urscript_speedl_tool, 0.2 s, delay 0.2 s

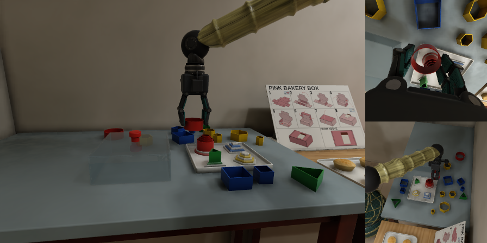R 38 128 622, 0 100 1, 99 0 13, 63. Camera 233, 0 21 98, 100 -1 0

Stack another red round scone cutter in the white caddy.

speedl(in_tool([-0.053, 0.045, 0.015, 0.00, 0.00, 0.00]), a=5)
rq_move(117)
